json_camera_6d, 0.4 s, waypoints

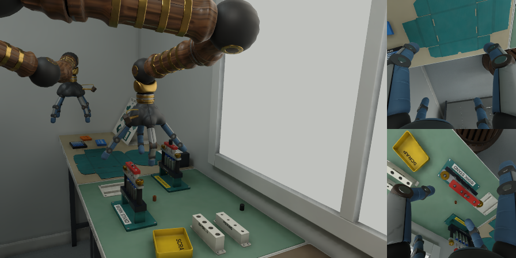R -161 88 1033, -2 98 22, -39 -21 90, 114, tips 0 -67 179, 136 0 165, 0 67 179, -137 0 166. L -621 -61 1549, -4 98 20, 88 13 -46, 195, tips 0 110 179, 110 0 179, 0 -110 179, -110 0 179. Camera 520, 4 -98 -20
{"right": {"position": [-0.161, 0.088, 1.033], "rotation": [-0.922, 0.065, -0.382, -0.387, -0.208, 0.898], "gripper": 0.114, "thumb": [0.000, -0.067, 0.179], "index": [0.136, 0.000, 0.165], "middle": [0.000, 0.067, 0.179], "ring": [-0.137, 0.000, 0.166]}, "left": {"position": [-0.621, -0.061, 1.549], "rotation": [0.475, -0.158, 0.866, 0.879, 0.133, -0.458], "gripper": 0.195, "thumb": [0.000, 0.110, 0.179], "index": [0.110, 0.000, 0.179], "middle": [0.000, -0.110, 0.179], "ring": [-0.110, 0.000, 0.179]}}

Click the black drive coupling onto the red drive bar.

{"right": {"position": [-0.157, 0.088, 1.034], "rotation": [-0.924, 0.068, -0.377, -0.383, -0.205, 0.901], "gripper": 0.114, "thumb": [0.000, -0.066, 0.179], "index": [0.145, 0.000, 0.158], "middle": [0.000, 0.067, 0.179], "ring": [-0.144, 0.000, 0.160]}, "left": {"position": [-0.621, -0.061, 1.549], "rotation": [0.475, -0.159, 0.866, 0.879, 0.133, -0.458], "gripper": 0.195, "thumb": [0.000, 0.110, 0.179], "index": [0.110, 0.000, 0.179], "middle": [0.000, -0.110, 0.179], "ring": [-0.110, 0.000, 0.179]}}
